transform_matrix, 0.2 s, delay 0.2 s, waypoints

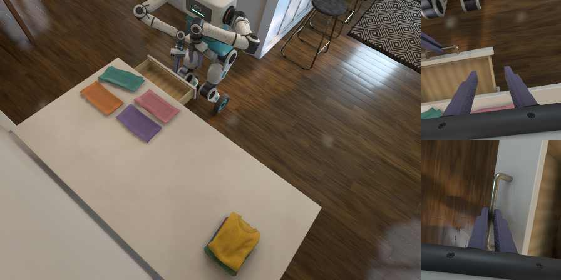R 372 -10 714, 56 24 -79, 82 0 57, 12. L 422 211 1001, 0 0 -100, 3 100 0, 53. Base. Camera 1310 903 2128, -42 -23 -88, -62 78 9
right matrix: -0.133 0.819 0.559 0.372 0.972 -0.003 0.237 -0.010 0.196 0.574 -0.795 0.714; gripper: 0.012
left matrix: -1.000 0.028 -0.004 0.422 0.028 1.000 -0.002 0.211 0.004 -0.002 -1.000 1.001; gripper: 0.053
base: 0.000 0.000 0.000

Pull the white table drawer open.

right matrix: -0.139 0.823 0.551 0.359 0.969 -0.002 0.248 -0.007 0.205 0.568 -0.797 0.714; gripper: 0.000
left matrix: -1.000 0.013 -0.005 0.422 0.013 1.000 -0.001 0.211 0.005 -0.001 -1.000 1.001
base: 0.001 0.000 0.000
